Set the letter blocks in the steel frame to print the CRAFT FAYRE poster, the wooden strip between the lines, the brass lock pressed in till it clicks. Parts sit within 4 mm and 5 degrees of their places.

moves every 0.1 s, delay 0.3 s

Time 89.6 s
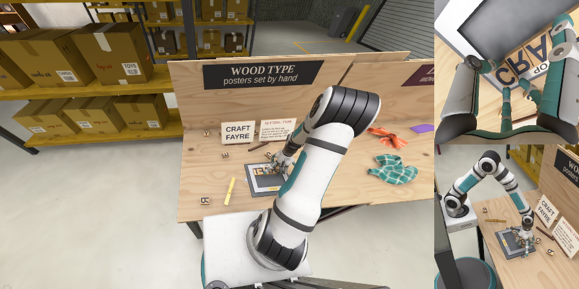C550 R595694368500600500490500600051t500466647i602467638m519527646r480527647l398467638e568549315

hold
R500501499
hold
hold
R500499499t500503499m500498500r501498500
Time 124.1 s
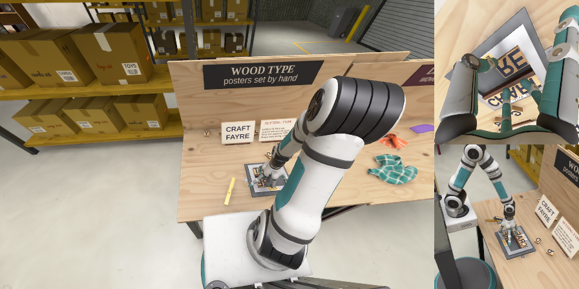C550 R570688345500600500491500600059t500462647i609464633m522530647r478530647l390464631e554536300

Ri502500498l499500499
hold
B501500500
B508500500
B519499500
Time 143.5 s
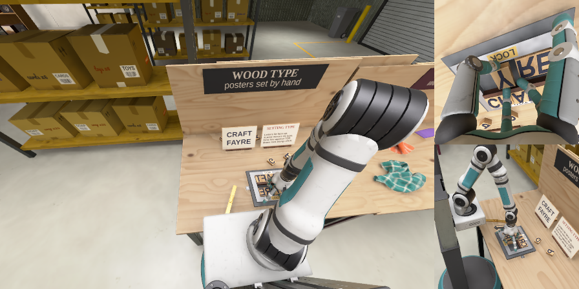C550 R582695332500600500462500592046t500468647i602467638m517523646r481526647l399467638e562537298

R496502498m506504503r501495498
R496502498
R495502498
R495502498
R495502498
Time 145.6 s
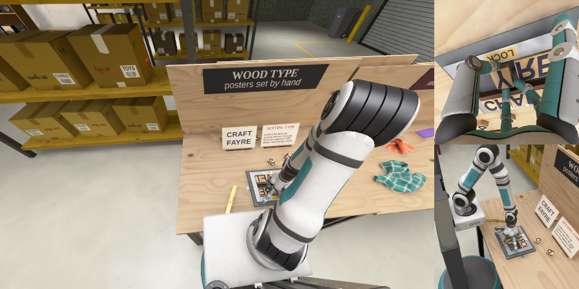C550 R581697333500600501459499591042t500468647i602467638m512519643r480525646l399467638e563539301

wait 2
Rt500502499m503503502r501498499
R499501498t500501500m499500500r500499500
Rt500499500m500501500r500501500
Rm501501500r499501500
R500496499t500498500m502502501
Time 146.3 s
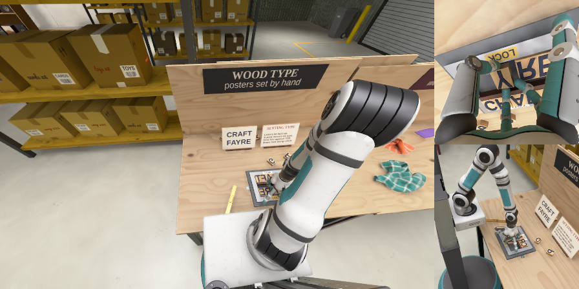C550 R581697332499600500459500591043t500467647i602467638m513520643r480526646l399467638e563539301

R500491499m503502501r499501500
R500485499t500497500m504504501r498502500
R500482499m504504501r499501500
R500486499i503499498m504505502r499501500l497499498
R500493500i507498495m504505502r500501500l493498495
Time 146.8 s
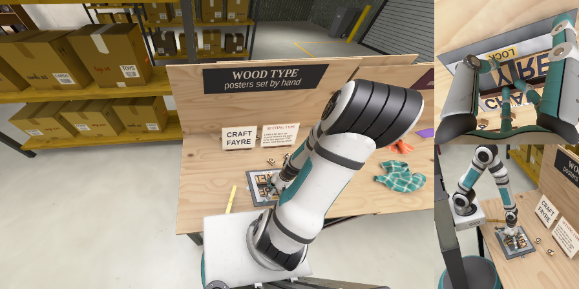C550 R581694332500600500459500591046t500465647i602467638m513521643r479527646l399467638e562538300

R500497500i508498494m504504502l491497493
Ri506498494m504503502l493497494
Ri504499496l495498495
Ri503499497m502502501r500501500
hold
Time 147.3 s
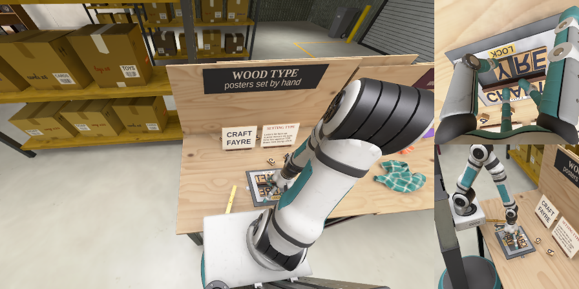C550 R581689332500600500458500591055t500463647i609465632m519527645r478529647l391465633e559535294

Rt500492502i501500499m505507502r496507502l502501502
Rt500479504i491503507m515521505r486520505l511504509
Rt500458502i481506512m523531503r478531503l521507514
Rt500456498i479506512m526536498r474536498l523507514
Ri486504506m519526495r481527495l517505509
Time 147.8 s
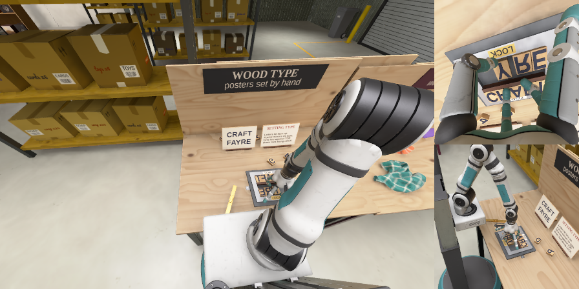C550 R581689332500600500459500591065t500459648i609465633m523532648r476532648l389464631e559535294

Rt500485497i495501501
Rt500494498i499500499
Rt500498499
Rt500505499i499501499m499499500r501499500l503501500
R498498501500501500500t500509500i495502499m497496500r503496500l506502500
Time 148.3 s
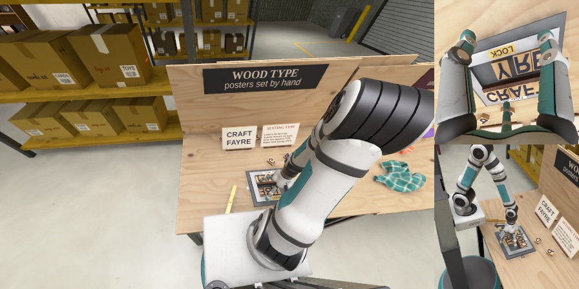C550 R581689332500600500459500591158t500411647i585472648m552571647r448572647l414472646e559535294

R494496504500503500500t500511500i493503499m495493500r505493500l508503500
R485494511500507500500t500510500i491503500m494492500r506492500l509503500
R474494518500512500500t500508500i491503500m494491500r506491500l510503500
R463496526500517500500t500506500i490503500m493491500r506491500l510503500
R456498531501521500500t500504500i489503500m493491500r506491500l510504500
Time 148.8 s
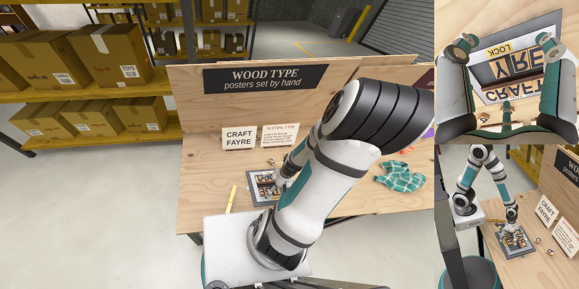C550 R579688334500600500462500592147t500420647i579474647m548566647r452567647l421474647e558535294

R451499534501523500500t500504500i489504500m493491500r506491500l511504500
R449499536500524501500t500505500i489504500m493491500r507491500l511504500
R449500537500525501500t500507500i489504500m493491500r507491500l511503500
R449500537501525501500t500508500i489504500m493490500r507491500l511503500
R449499536501524501500t500508500i489503500m493490500r507491500l511504500
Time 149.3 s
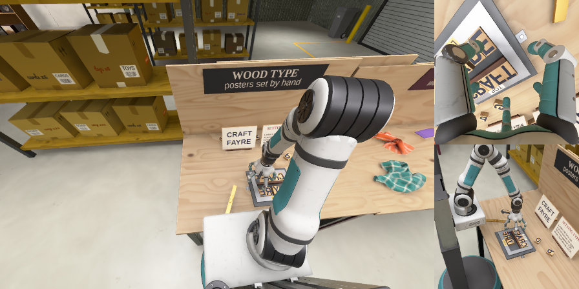C550 R557687350501600500497500600119t500429647i563479647m538553647r461554647l437480647e549535299

R450499535500524501500t500509500i489503500m493490500r507491500l511504500
R450500536500524501500t500509500i489503500m493490500r507490500l511504500
R449500537501524501500t500509500i489504500m493490500r507490500l511504500
R449499536501524501500t500509500i489504500m497495500r507490500l511503500
R450499536501525501500t500510500i495502500m497496500r503495500l505501500
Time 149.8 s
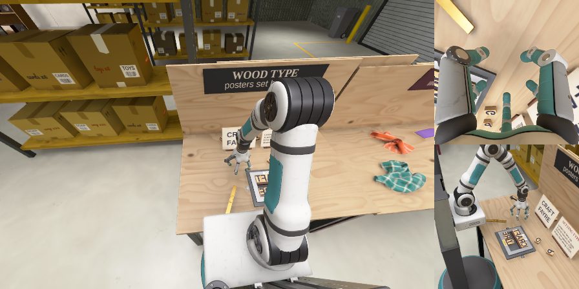C550 R530687370501600499542500591089t500441647i548484647m528539647r471541647l453485647e537541310

R451499536501525501500t500511500i495501500m498497500r503496500l505501500
R452500536500524501500t500511500
R455500538500522501500t500503499i494502499m497496499r504495499l506502499
R459502541501519501500t500509497i486505495m491488495r509488495l514505495
R469504546501514501500t500503500i500501500m500500499r500501500l499500500
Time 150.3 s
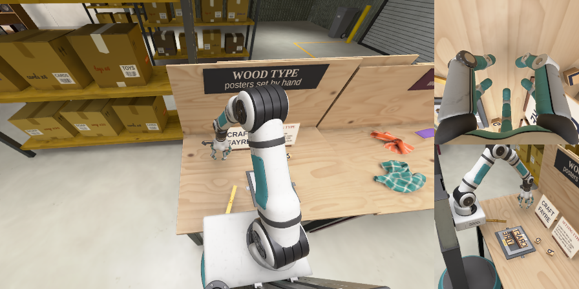C550 R502687390501600500578500563063t500457647i536488647m522531647r478530647l464488647e525550321

R480506551501509500500t500506499i496501499m497496499r502497499l504501499
R490508554t500499501i507498502m504506502r495506502l493498502
R496509553501501501500m503504502
R504509547r497504501
R513507541
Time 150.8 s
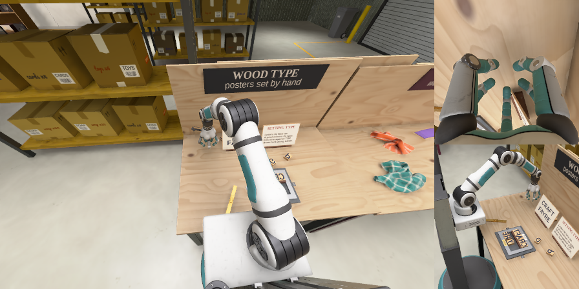C550 R484690415501600499592499540049t500465646i530490645m518525645r482525645l470490645e515568334

R526505530
R538503518
R547500510
R551500505
R552499504
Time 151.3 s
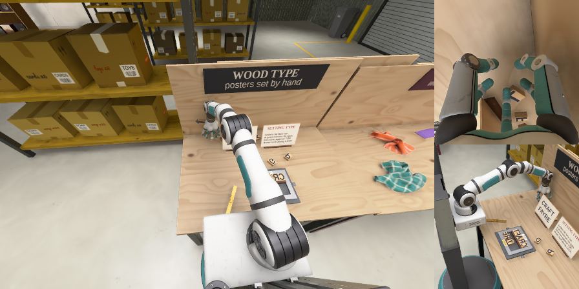C550 R491694436500600499592500539056t500463646i534489646m521529647r479529646l466489646e517591345

R552499504
R552500503
R552500503
R550499504
R548500503
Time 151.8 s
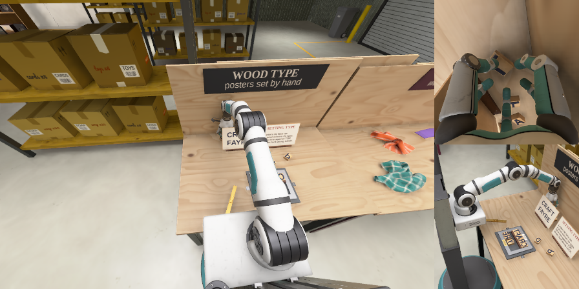C550 R518695440500600500592500539056t500463646i534489646m521529647r479529646l466489646e529589347

R539500502
R528499501
R516499500
R508500500
hold
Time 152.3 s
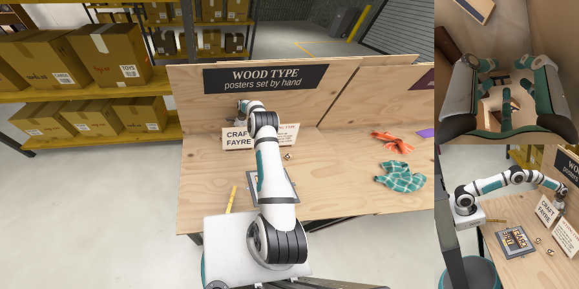C550 R542695442499600500592500539056t500463646i534489646m521529647r479529646l466489646e541589348

R500499499
hold
hold
hold
hold
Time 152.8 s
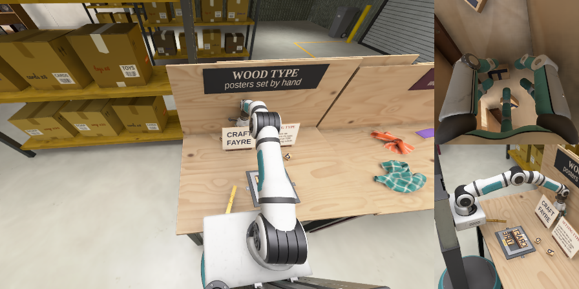C550 R545695442500600500592500539056t500463646i534489646m521529647r479529646l466489646e543590349

hold
hold
R501498498
hold
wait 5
R500500499500496500500t500503500i498500500m498497500r502498500l502501500
